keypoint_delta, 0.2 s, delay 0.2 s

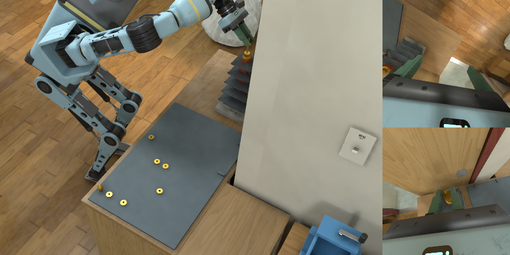R 229 1036 1328, 60 68 -42, -57 0 -82, 20. L 172 1013 1580, 0 100 0, 29 0 96, 110. Base. Camera 2143, 2 75 66, 100 -2 0

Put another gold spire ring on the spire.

R500537498496500495505500508 L500500500
